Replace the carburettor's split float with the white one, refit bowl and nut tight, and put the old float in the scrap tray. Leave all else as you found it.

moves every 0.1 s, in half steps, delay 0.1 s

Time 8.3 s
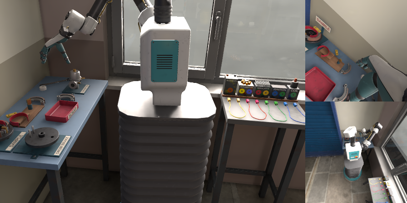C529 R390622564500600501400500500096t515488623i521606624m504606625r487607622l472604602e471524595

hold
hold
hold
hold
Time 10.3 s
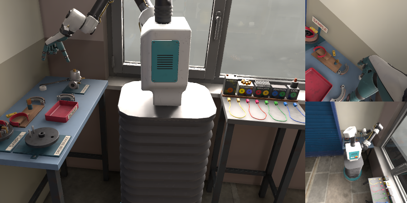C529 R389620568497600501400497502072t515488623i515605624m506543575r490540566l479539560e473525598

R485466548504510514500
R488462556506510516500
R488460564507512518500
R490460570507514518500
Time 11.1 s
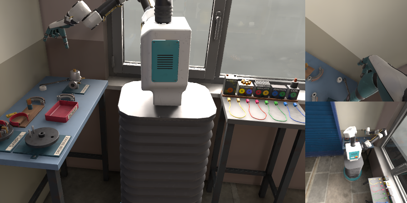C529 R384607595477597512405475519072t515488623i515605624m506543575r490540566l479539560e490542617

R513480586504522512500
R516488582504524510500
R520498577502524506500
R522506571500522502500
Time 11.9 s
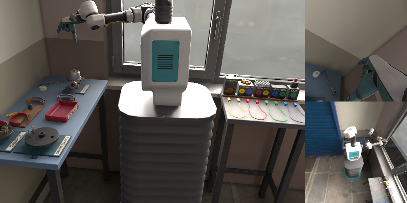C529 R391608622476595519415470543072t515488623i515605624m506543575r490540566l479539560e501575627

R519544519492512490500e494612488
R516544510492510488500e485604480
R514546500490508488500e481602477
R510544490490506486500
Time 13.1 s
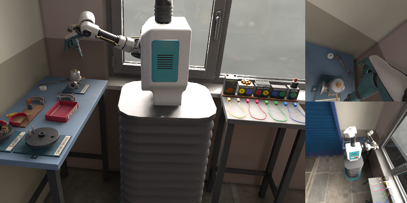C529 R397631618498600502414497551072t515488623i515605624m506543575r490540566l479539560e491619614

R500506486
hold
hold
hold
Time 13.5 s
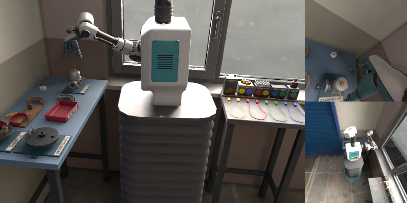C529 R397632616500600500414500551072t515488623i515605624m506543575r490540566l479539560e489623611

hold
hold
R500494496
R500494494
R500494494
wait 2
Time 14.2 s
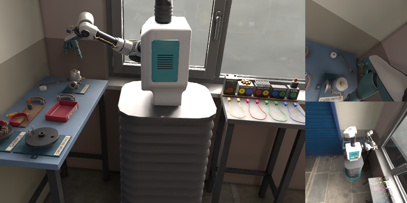C529 R397632616500600500414500551072t515488623i515605624m506543575r490540566l479539560e488623610

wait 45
R502510498498502500500t500509502i500485502
R502526498498504500500t500512502i500483502
R502548498500508500500t500512501i500485501
R504560498502510500500t500510500i500489500
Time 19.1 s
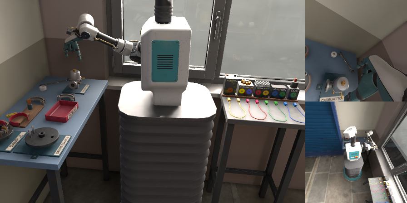C529 R397636616500600500415500553052t515499625i515589626m506543575r490540566l479539560e489625609

R504554496500510500500t500509500i500489500
R502540498500508500500t500510500i500489500
R502520498t500510500i500489500
Rt500509500i500487500
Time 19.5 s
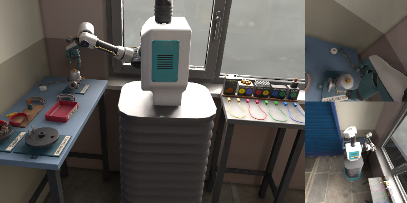C529 R397645616500600500418500557036t515509625i515577626m506543575r490540566l479539560e491630606

Rt500509500i500494500
Rt500509500i500494500
Rt500510499
Rt500502499i500493499m500500499l500500499
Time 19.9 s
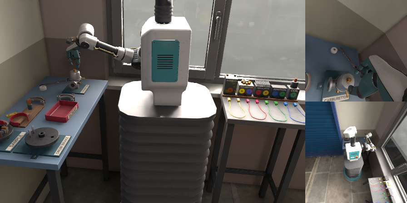C529 R397646616500600500418500558020t515520625i515568626m506543574r490540566l479539560e491631605

R500496498t501514496i502484495m500500498r500500498l500500498
R500498498t500504500i500500499m500501500r501500500l500500499
R500508498i499505501m500500501r500500501
R500518498t500500501i500502501m500500501r500500501
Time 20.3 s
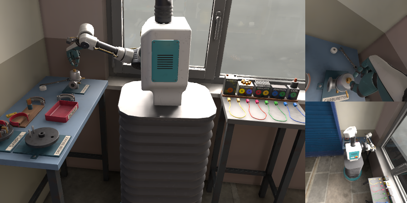C529 R397646616500600500418500557007t516530623i516560624m506544574r490540565l479539559e491631605

R500524498t501513496i502486496m500500497r500500497l500500498
R500524498t499499500i499503500m501500500r499500500l500500501
R500520498t499496501m500500501r500500501
R502516498i498511503
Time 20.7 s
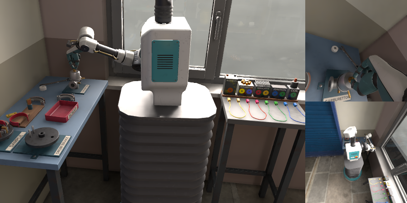C529 R397651616500600500418500557007t515531623i515562624m507544574r490540566l479539559e492633603

R502510496
R502506496
hold
hold
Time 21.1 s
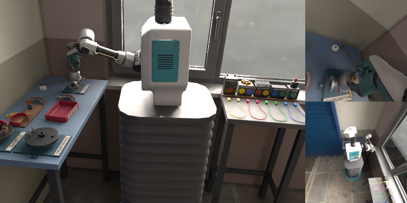C529 R397652616500600500418500558011t515528624i515566626m506544574r490540566l479539560e493634603

R500502498500502500500t500501500i500498500
R502498498500514500500t500505500i501494500
R502494498500524498500
R502494498498522498500t500504500i501494500
Rt500504500i500494500
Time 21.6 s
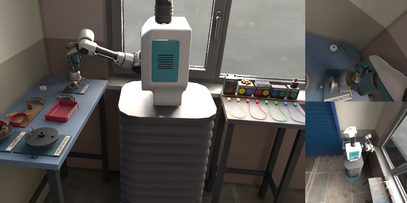C529 R397652616500600500423499563006t515531624i516561626m506544574r490540566l479539560e491636600

R502496500500500500500t500499500i500494500
R502496498502490500500t501504499i501494498
R502498498502476500500t502515495i503485494m500500497r500500497l500500498
R502498498500464500500t503526490i505476488l501500497
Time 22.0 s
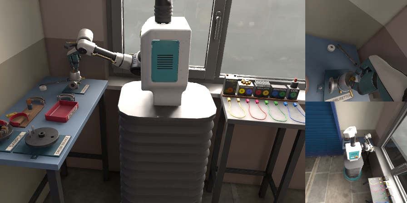C529 R397652616500600500423500564003t515532624i516558626m506544574r490540566l479539560e491636601

R502496498500452500500t503527489i505473487m500500497r500500497
R502494498500446500500t502528489m500500497r500500497l501501497
R502496496500446500500m500500497r500500497
R502496496498448500500i505473487m500500497r500500497l500500498
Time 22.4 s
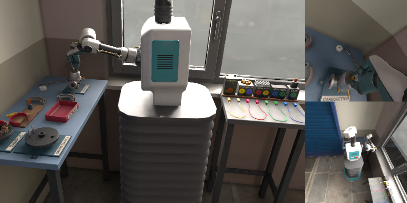C529 R397652616500600501409500542001t517534624i516557625m506544571r490540563l479540557e497627609

R502496498498438500500m500500497r500500497l500500498
R502496498498422500500
R502496498500414500500t501525489i505472486m500500497r500501497l500501498
R502496498500416500500
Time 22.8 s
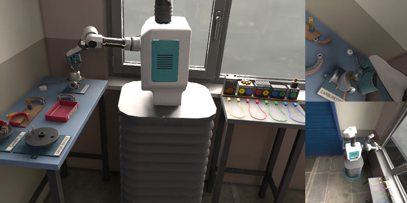C529 R397652616501600500400501503000t516536624i516558626m506544567r490540559l479540554e502612619

R502496498500422502500t500514495i502483494m500500499r500500499l500500499
R502496494498434502500t500501500i500498500m500500501r500499501l500499501
R498496502500446500500t500498500i500502500m500500502
R492496516500454500500t500496500i500503500r500500501
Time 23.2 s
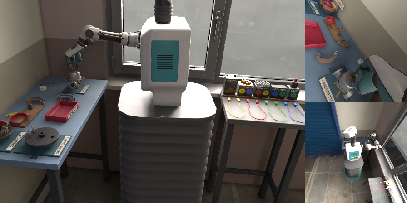C529 R397652616500600500413500451002t516534624i515560627m506544566r491540558l478540553e495612618

R491496524500462500500t499494500i500506499m500500502r500500502l500500502
R499494520500478500500m500499503r500500503l501499502
R516494502t499497500i499503499m500498504r500499503l501499503
R537494475m500499504l501499503
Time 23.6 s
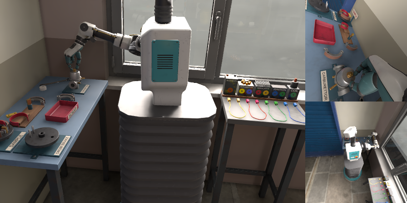C529 R396652620500600500425500434010t515529624i516565626m506543569r491540561l479539555e489615616

R535496453r500500502l500500502
R506498444i501497499m500500502r500500502l500500502
R473496467i501493499m500501502
R450496506i500498500r499500502l500500502
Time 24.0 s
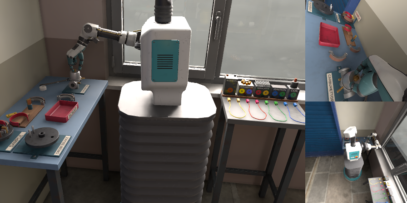C529 R400652614500600500425500434011t515529624i515567625m507543572r491539563l479539558e495611619

R461498537
R495500548t497502500r500501501
R529498529t497506499r500501501
R552494492t499502500
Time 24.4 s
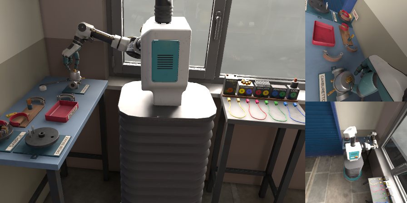C529 R394652618500600500425500434012t515527624i515565625m507544574r490539565l479539560e485617613

R541494457
R508496444500498500500
R473496465i501494499
R450496506
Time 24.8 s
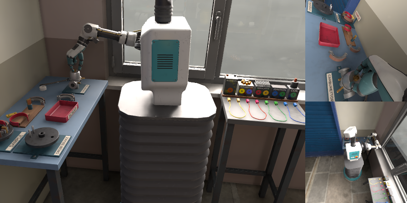C529 R400652614500600500425500434011t515529624i515566626m507544574r490540566l479539560e495611619

R461498537
R496500550
R529498531t495506499
R552496492t499502499
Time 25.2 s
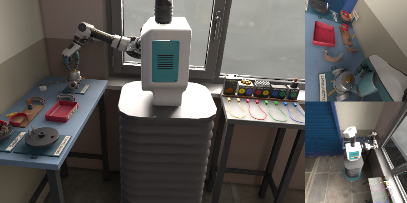C529 R394652618500600500425500433012t515527625i515564625m507544574r490540566l479539560e485617613

R541494457
R508496444i500499500
R473496463i501494499
R450496506
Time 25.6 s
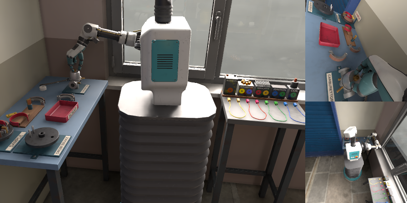C529 R400652614500600500425500433010t514529624i515566626m507544574r490540566l479539560e495611619

R461498537
R496498550t497502500
R529498531t495506499
R552496492t499502500
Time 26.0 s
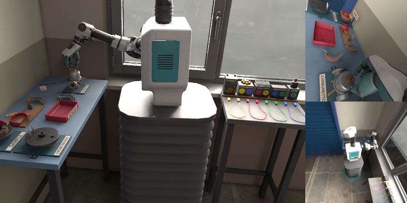C529 R395652619500600500425500433011t515528624i515564625m507544574r490540566l479539560e487616615

R543494457
R508494444i500499500
R473496465i501494499
R450496506
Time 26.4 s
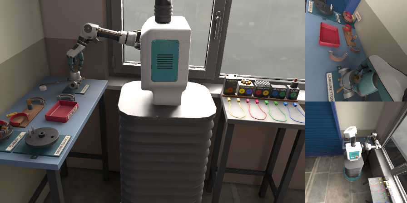C529 R400652614500600500425500433010t515529624i515566626m507544574r490540566l479539560e495611619

R461498537
R496498550
R527498531t494505499i500501500
R552496492
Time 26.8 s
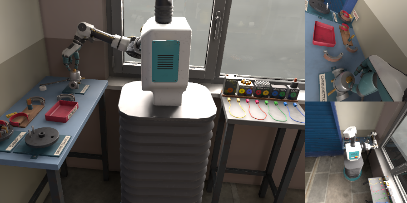C529 R394651618500600500425500433011t516528625i515564625m507544574r490540566l479539560e485617613

R541494457t500501500
R508496444t501500500i500499500
R473496463i501493499
R450496506i500498500
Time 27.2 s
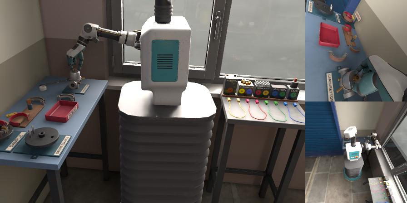C529 R400652614500600500425500433011t514529624i515567626m507544574r490540566l479539560e494611619

R461498539
R496498550
R529498531t493506499
R552496492
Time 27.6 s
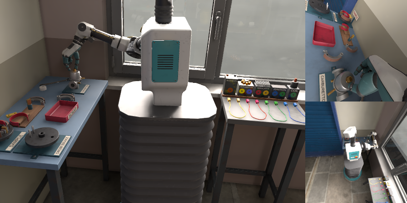C529 R395652619500600500425500433011t516528625i515565626m507544574r490540566l479539560e487615615

R541494457t500501500
R508494444
R475496465i501494499
R450496506
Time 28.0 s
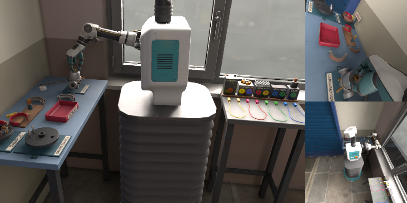C529 R400651614500600500425500433010t515529624i515566626m507544574r490540566l479539560e495611619

R453498531
R471498527
Rt493506499
hold
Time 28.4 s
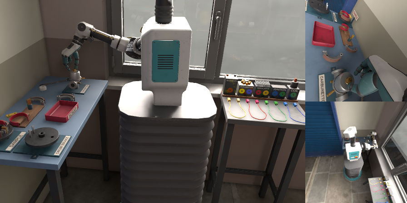C529 R392651616500600500426500433011t516528625i515564626m507544574r490540566l479539560e483619611

Rt500501500
Rt501500500
R502496498
R508496506
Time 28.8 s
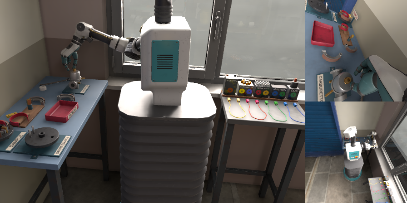C529 R392651616500600500426500433009t515529625i515564626m507544574r490540566l479539560e483619611

R525498519
R543496517
R554494488
R541494457
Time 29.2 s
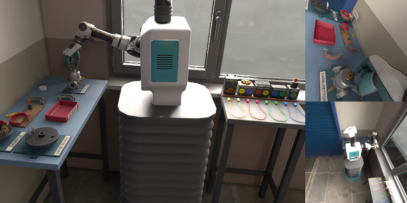C529 R396652619500600500425500433010t515529625i515564626m507544574r490540566l479539560e487616615

R508496442
R473496463
R450496506
R461498539
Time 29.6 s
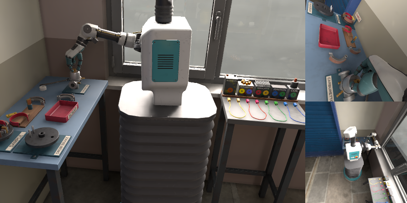C529 R398651612500600500425500433010t515529625i515565626m507544574r490540566l479539560e492614617

R496500550
R527498531t491505499
R550496492t497502499
R541494457t500501500
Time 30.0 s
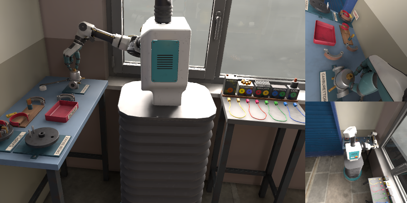C529 R397652619500600500425500433010t515529625i515564626m507544574r490540566l479539560e491613617

R508496444t501500500
R475496465
R450496506
R461498537
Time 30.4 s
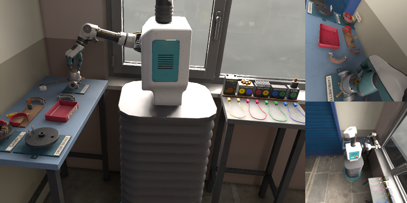C529 R397651612500600500426500433010t515529625i515564626m507544574r490540566l479539560e489617614

R495498548
R529498531t492506499
R550496494
R541494459
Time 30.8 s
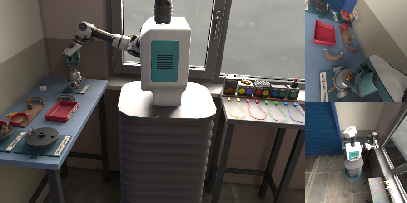C529 R396651619500600500425500433011t515528625i515564626m507544574r490540566l479539560e488615615

R508496444t501500500
R475496463
R450496506
R461498537
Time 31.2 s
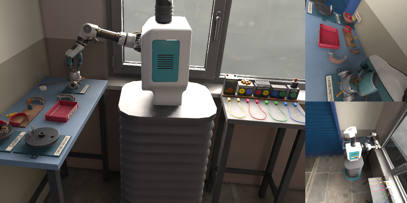C529 R397651612500600500426500433010t515529624i515564626m507544574r490540566l479539560e489617614

R496498550
R527498533t491505499
R550496494
R541494457t499501500
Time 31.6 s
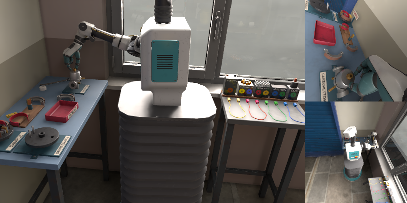C529 R396651619500600500425500433011t516528625i515564626m507544574r490540566l479539560e488615615

R508496442i500499500
R475496463i501495499
R450496506
R461498539
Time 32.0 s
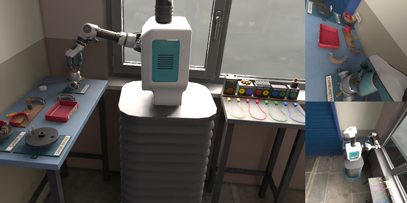C529 R398651612500600500426500433010t514529625i515565626m507544574r490540566l479539560e492614617

R496498550
R529498531t492506498
R550496492
R541494457t500501500
